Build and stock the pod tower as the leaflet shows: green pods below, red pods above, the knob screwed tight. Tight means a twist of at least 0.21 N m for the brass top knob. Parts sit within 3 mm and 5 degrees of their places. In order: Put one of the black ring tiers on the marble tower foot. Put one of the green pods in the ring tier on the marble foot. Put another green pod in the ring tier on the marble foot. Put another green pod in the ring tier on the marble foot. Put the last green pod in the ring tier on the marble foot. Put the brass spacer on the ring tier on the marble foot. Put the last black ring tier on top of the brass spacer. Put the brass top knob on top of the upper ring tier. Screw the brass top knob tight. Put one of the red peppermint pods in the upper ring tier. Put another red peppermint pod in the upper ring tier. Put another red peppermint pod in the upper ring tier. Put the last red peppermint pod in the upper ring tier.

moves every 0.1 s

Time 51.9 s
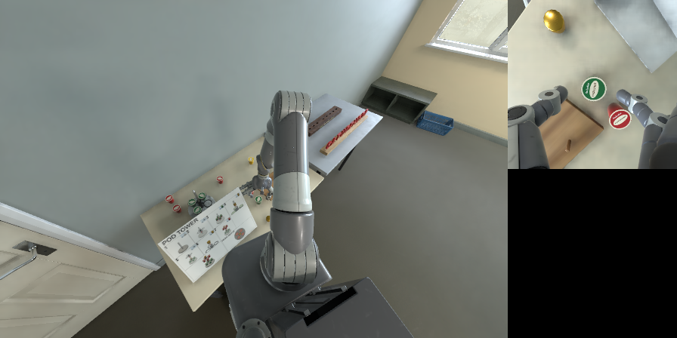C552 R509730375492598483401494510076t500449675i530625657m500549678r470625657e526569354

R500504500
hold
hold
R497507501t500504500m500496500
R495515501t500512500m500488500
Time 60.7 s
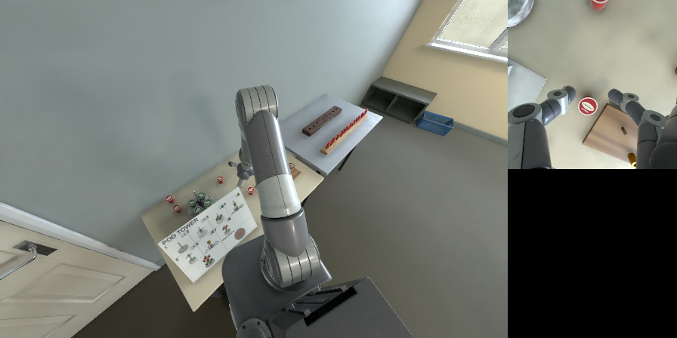C552 R485719398484598511536495593050t500462676i530625657m500535678r470625657e502562347

R549502518500514500500e526503509
R549502515501514500500e527503508
R550503513501514500500e527504507
R551504511500514500500e527505506
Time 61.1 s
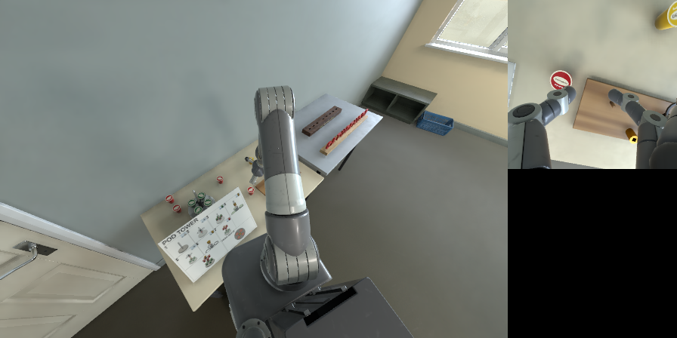C552 R508721405486598515555495583050t500462676i530625657m500535678r470625657e514564350

R552505510500514500500e527506506
R551506508500513501500e527506505
R551506507501513501500e527507505
R551507506501514500500e527508504
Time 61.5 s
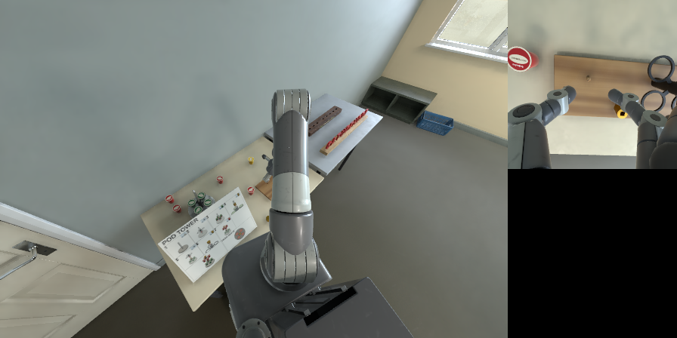C552 R530723408489598518571495570050t500462676i530625657m500535678r470625657e525567353

R551509505500514500500e528509504
R548510504500514500500
R544513502501513500500
R532514502501510500500
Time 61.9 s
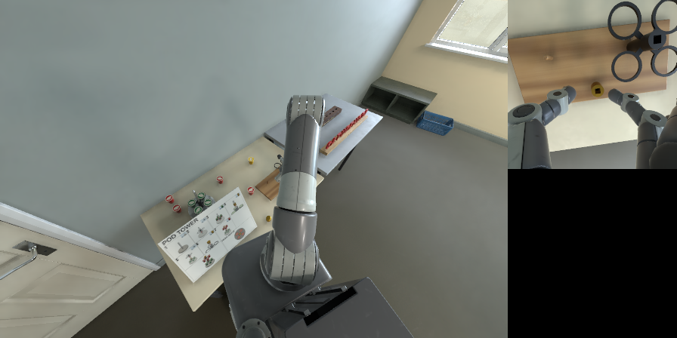C552 R551729410492598520584496554050t500462676i530625657m500535678r470625657e537572355

R520513501500506500500
R509508501500503499500
hold
hold
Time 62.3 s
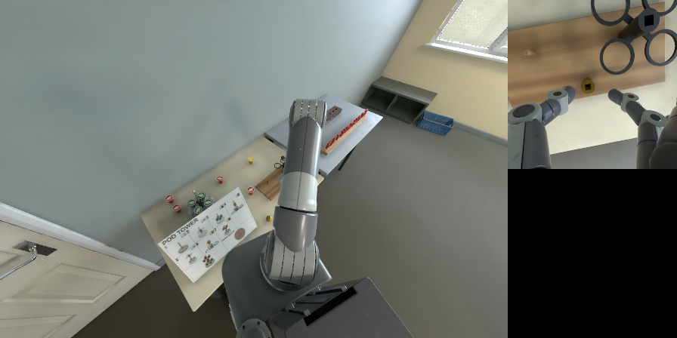C552 R555731410493598520586495551050t500462676i530625657m500535678r470625657e540576356

hold
R496507502t500505500m500496500
R494515503t500512500m500488500
R495518502t500513500m500488500
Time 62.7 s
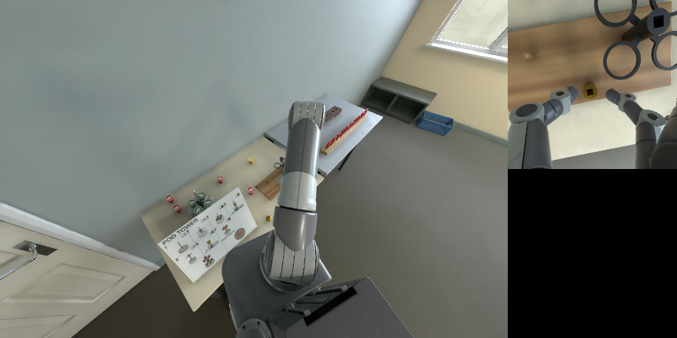C552 R553736411493598520586495551037t500469676i530625657m500529678r470625657e540578357

R499516500t500513500m500488500
R501509499t500503499i500499501m500496499
Rt500506498i500495504m500491497r500497503
R500500501t500509496i500493506m500485494r500493506
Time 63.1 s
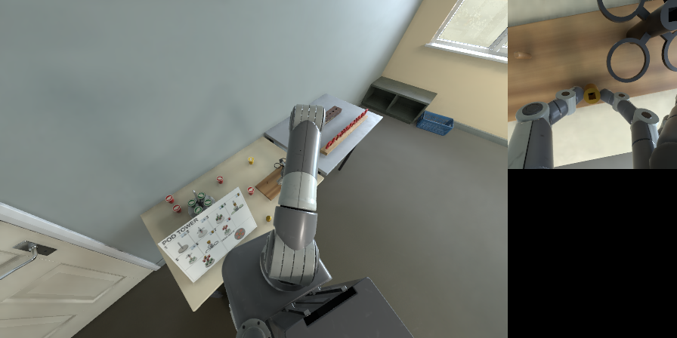C552 R553739411493598520586495551021t500475676i530622659m500520677r470624658e542582359

Rt500509497i500493506m500488496r500491508
Rt500510497i500492506m500488496r500492506
Ri500492506r500492506
R500497500i500492506m500487496r500492506
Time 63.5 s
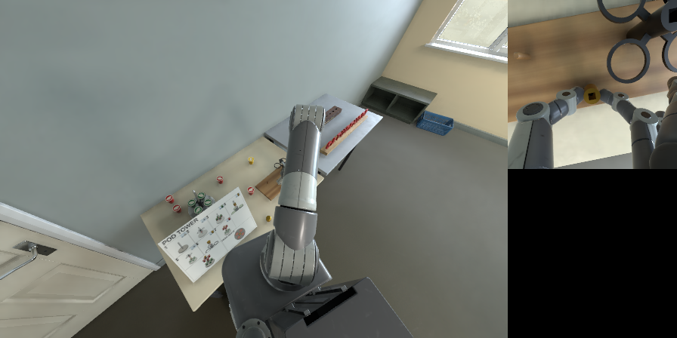C552 R553739411493598520586495551020t500476675i530613666m500519677r470613666e542582359

R500488500t500510497i500492505r500492505
R500478500i500492505m500486495r500493504
R496473498t500511496i500492505m500485494r500496502
R489472495t500512496i500492505m500483493r500494503
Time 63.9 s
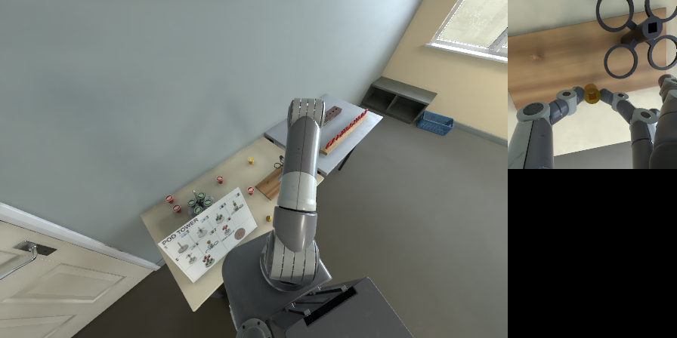C552 R551730410494598520586495551019t500477675i530603673m500519677r470605671e539575356

R477473492500500500500i500494503m500482493r500493504
R465474488i500497501
R457475485i500499500r500495502
R454477484i500497501
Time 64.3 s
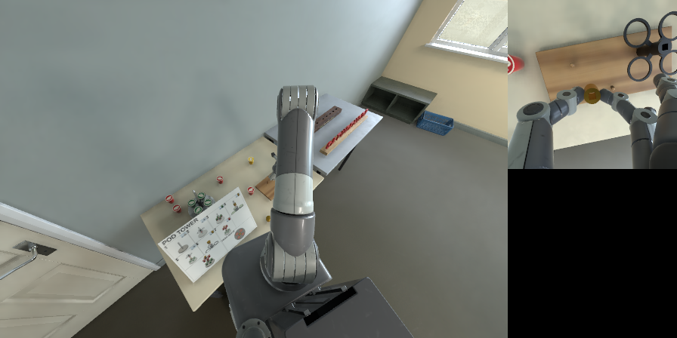C552 R536718405494598521586495550019t500477675i530599675m500519677r470597675e529563350

R453479484
R453480484i500496501r500498501
R452480483
R452481483
